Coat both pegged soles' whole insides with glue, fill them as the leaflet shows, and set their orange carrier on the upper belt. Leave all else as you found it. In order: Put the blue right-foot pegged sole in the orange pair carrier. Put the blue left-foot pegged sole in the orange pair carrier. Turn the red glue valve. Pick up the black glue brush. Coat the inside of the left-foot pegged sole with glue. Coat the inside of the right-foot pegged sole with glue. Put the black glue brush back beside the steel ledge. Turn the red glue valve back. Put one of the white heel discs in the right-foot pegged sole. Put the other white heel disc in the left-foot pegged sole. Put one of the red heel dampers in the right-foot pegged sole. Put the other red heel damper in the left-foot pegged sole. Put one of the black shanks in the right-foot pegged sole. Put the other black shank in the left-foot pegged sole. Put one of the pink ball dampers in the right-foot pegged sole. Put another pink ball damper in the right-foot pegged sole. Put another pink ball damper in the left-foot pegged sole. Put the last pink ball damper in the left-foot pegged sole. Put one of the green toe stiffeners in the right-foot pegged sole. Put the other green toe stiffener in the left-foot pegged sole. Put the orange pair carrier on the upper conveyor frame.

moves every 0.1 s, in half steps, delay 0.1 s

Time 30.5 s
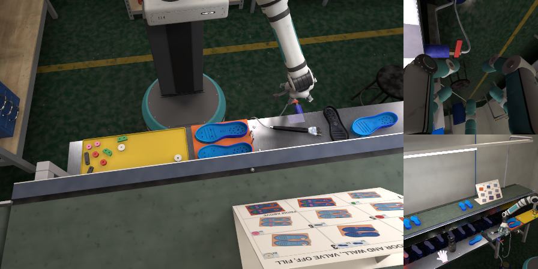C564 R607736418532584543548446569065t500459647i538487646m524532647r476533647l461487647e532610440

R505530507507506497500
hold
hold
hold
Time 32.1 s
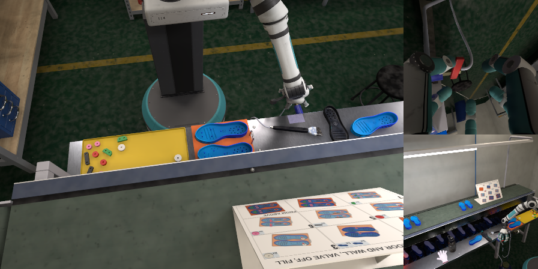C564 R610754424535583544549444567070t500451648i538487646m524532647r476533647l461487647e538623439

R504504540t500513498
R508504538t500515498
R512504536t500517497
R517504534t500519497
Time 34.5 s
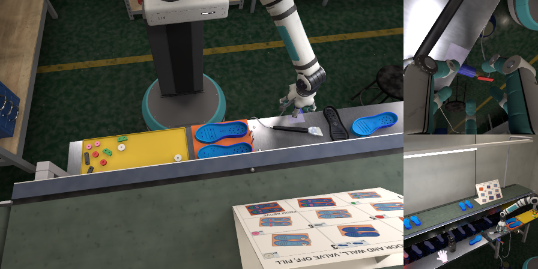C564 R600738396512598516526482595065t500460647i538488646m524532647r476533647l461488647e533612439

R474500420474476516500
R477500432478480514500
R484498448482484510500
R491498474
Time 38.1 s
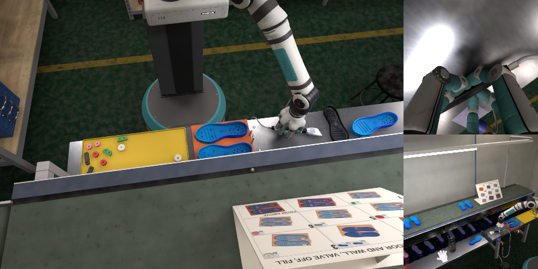C564 R592756380500600500512500599015t500490639i511490640m507517642r493517643l489489640e535628434

Rm492476484
R496496502r509475483l516516487
R496486502
R498472501r508475483
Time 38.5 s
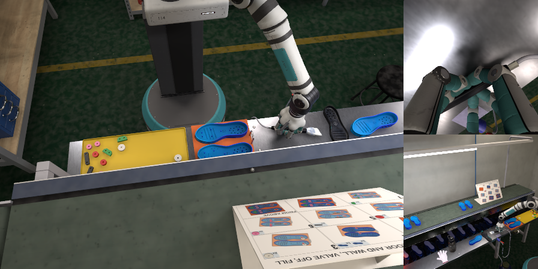C564 R592756380500600500512500599015t500490639i511490640m507517642r493517643l489489641e535627434

R499436503l516516486
R497396503i485514488
R488388516501520502500m493475483r508474482l516517486
R474408535503550503500
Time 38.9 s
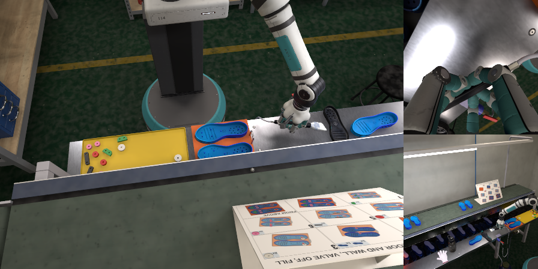C564 R592740380500600499513501599015t500490640i511490640m507517642r493517643l489489641e533617436

R467428545503566503500r507474482
R468438540502570504500
R470446535503572501500l515517486
R473454529505572496500i485515488m494474483
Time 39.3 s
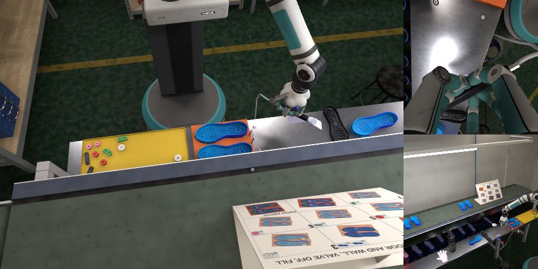C564 R585724389499600502563499577016t500489640i511490640m507517642r493517643l489489641e526598443

R474458525505570491500t500509494r506473482l515518486
R473462523501568487500
R472464521498568481500
R471466519498568481500
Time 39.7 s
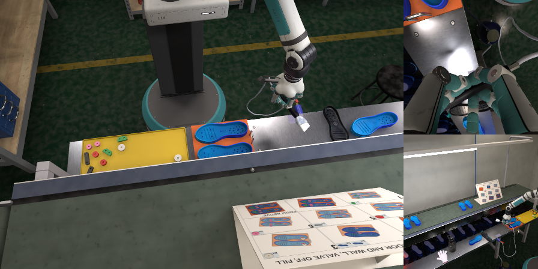C564 R580716394510599500593490535015t500489640i511490640m507517642r493517643l489491640e519586448

R471468515498568481500m495474483l515515487
R470470511497566479500
R467474510497566477500
R466476508497566477500
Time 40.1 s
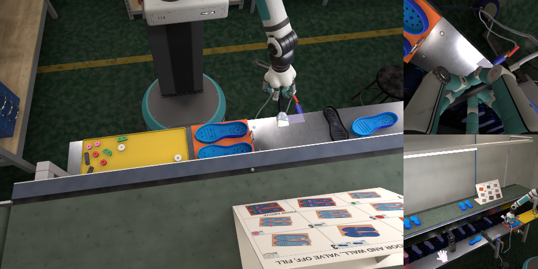C564 R575710396522597492597478492015t500489640i511490641m507517642r493517643l489491640e512579453

R465478504498566477500t500510493i486516487m496473484r505473483
R464480498498566475500
R464486494498566475500
R464490492497564473500t500508495i486514489
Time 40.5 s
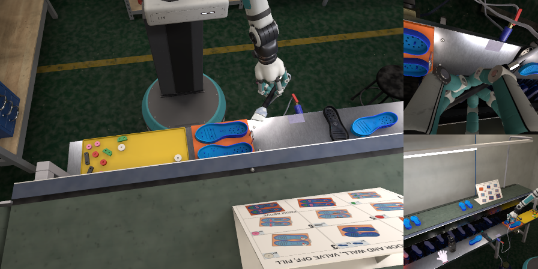C564 R567706395532591475572459443013t500490639i511491640m507515642r493516642l489490640e503571460

R464492487495564474500
R464494483495564474500i486514488r504474483
R466498482494564472500t500509494
R465502480493564470500r503473483
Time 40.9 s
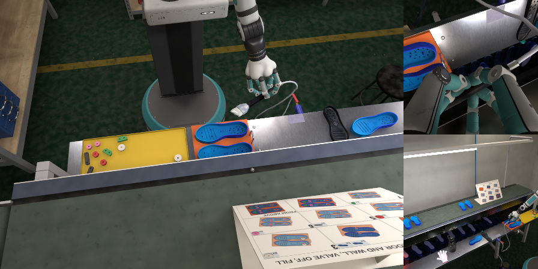C564 R560705391533583456528447420014t500489640i511490640m508516642r493516643l489490641e501569462

R464504478490562467500
R465504474488562468500
R466504473486562467500t500510493m496474483l514518487
R467508471483560466500
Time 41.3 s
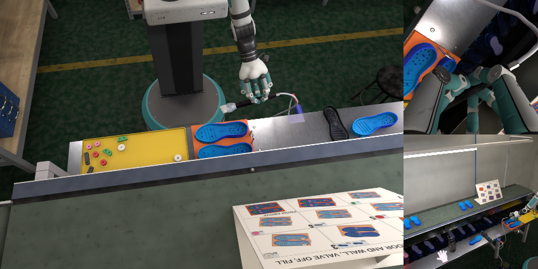C564 R554705385528573438483440422015t500489640i511490640m507516643r493516643l489489641e503570461

R466510467478558466500
R464510463476556465500
R463512460470554467500
R461514456465554470500t500511493i486517488m497473483r502472483
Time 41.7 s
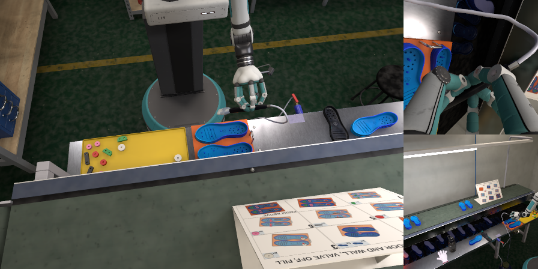C564 R545708375511554416434441453015t500489640i511489640m507516643r493516643l489489641e513579453

R459516450462546482500
R456516449462536497500
R467512464471522504500t500511492m497472483l513520488
R483504486
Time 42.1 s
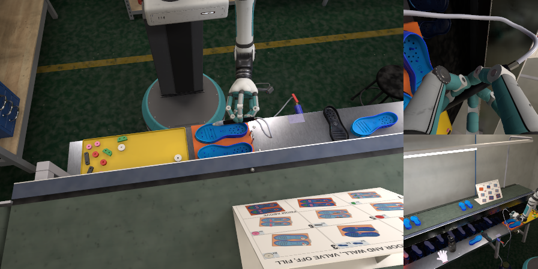C564 R537710366491532406422440486015t500489640i511489641m508516643r493516643l489489641e521590446

R496498500496502502500i487518488r501471483
hold
hold
hold
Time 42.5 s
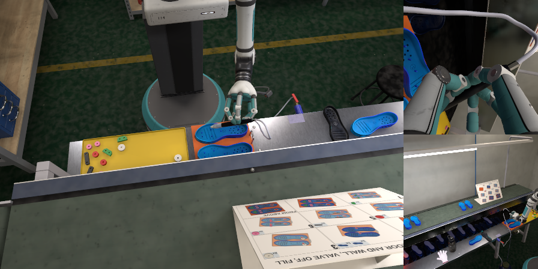C564 R537711365489529405422438490015t500489640i511490641m508516643r493517643l489489641e524594444

hold
R462512493501498508500m498471483r501470482
R432530484503496516500
R436558484501494517500
R464574492502494514500
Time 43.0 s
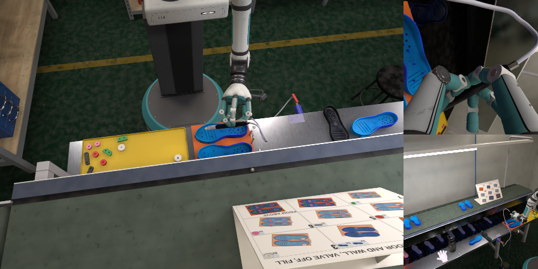C564 R528715362489529405427433488015t500489640i511490641m508516643r493516643l489489641e521599436

R480568500t500512491i487519488m498471482r500470482l513521487
R489546500499500503500
R510520502498502496500
R534498503500504489500
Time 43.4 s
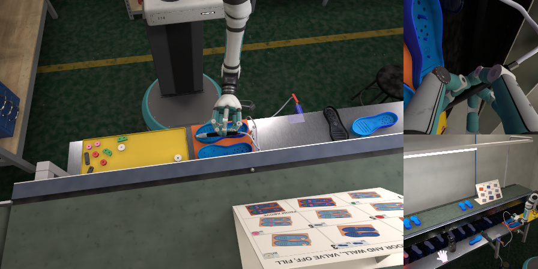C564 R525729361489529405431429486015t500489640i511489641m508516643r493517643l489489641e524609432

R556482504498506481500m498471482r499469481l512521488
R569476503498508475500
R571476504496508471500
R572476505495508469500
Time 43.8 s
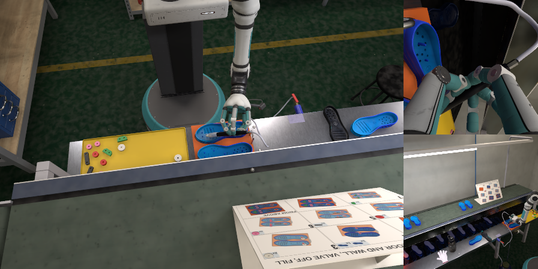C564 R535726362489529405422438490015t500489640i511489641m508516643r493517643l489490641e528608436

R571478508495508469500i488520488m499470482r498468481
R567480512496508471500
R557484515498508475500
R541484515498506481500
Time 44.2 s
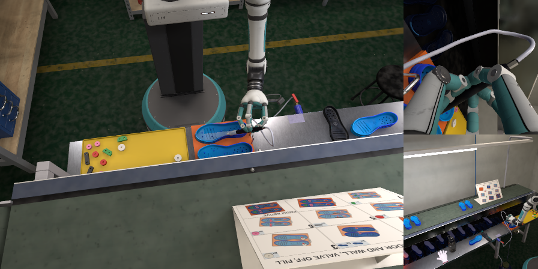C564 R551722363489529405410456497015t500489640i511490641m508516643r493517643l489489641e533607443

R510470509500502496500
R475456502501496508500
R441468495503492521500
R417494490502490530500
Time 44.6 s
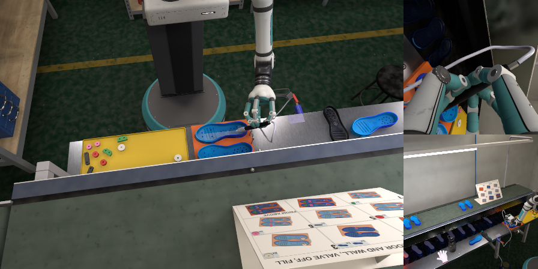C564 R553715365490530405409459497015t500489640i511490641m508516643r492517643l489489641e531600446

R407514488502490534500
R406524491503490536500t500513490i489521488m500470481l511522488
R410538494504490535500
R420548496503492531500
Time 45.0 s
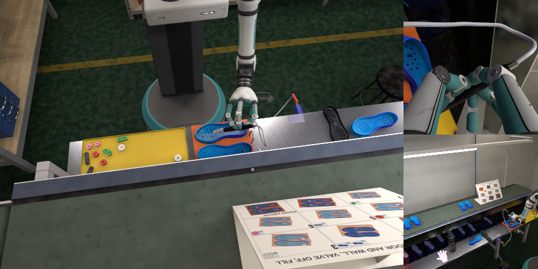C564 R533719362489529405423437489015t500489639i511490640m508516643r493517643l489489641e524602437

R445548498502496519500
R476542500500498504500
R509520500500500496500
R536498502500504489500
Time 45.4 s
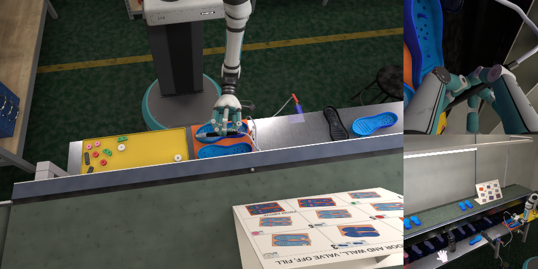C564 R524729361489529405431429486015t500489639i511490640m508516643r493517643l489490641e523610432

R556482504498506481500
R568476505497508473500
R571476504496508471500i489522488m500469481l510522489
R571476504496508471500
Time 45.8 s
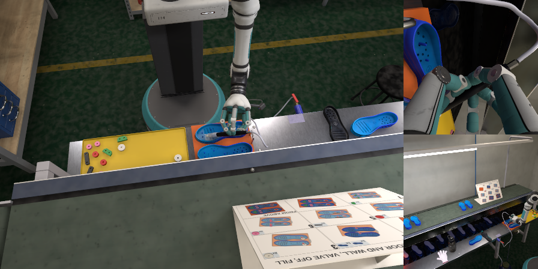C564 R537726362489529405420440491015t500489639i511490640m508516643r493517643l489490641e529607438

R571478508495510469500
R569478513495510469500
R559484516498506475500
R541484515499504483500i490523489
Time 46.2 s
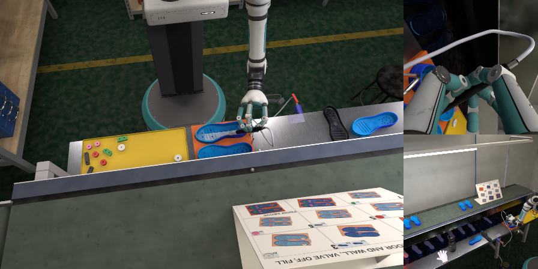C564 R553721364489529405409459498015t500489639i511490640m508516643r493517643l489490641e534606445

R508470508500502496500
R474454500501498506500
R441468495502492519500
R418494492503490531500
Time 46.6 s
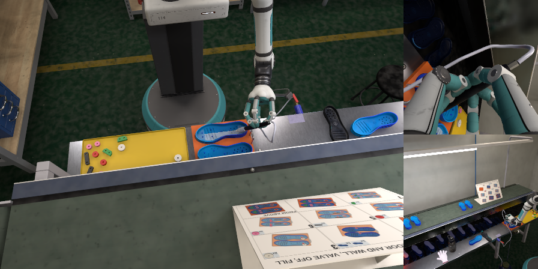C564 R553715365489529405409459497016t500489639i511490640m508516643r493517643l489490641e531600446

R408514490503490536500
R408524490503490536500
R410538494504490533500t500513490i490524489l509523490
R417548495502490530500
